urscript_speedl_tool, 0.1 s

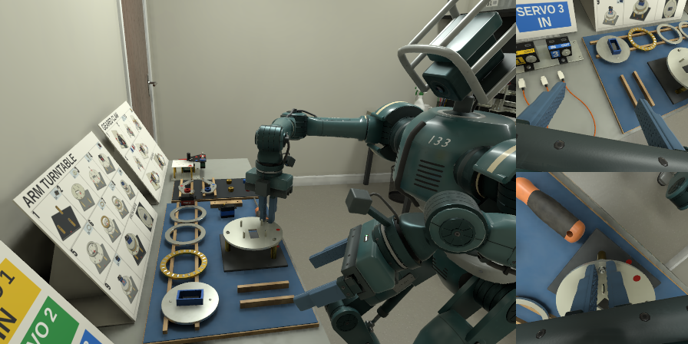R 37 416 757, 0 100 -1, 89 0 -45, 13. L 91 325 405, -72 64 26, 35 1 94, 91. Base. Camera 495, 1 36 93, 100 -3 0

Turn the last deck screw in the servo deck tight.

speedl(in_tool([0.000, 0.000, 0.000, 0.00, 0.00, -0.03]), a=5) # right
rq_move(225) # right
speedl(in_tool([0.000, 0.000, 0.000, 0.00, 0.00, 0.00]), a=5) # left
rq_move(44) # left
set_base([0.000, 0.000, 0.00])
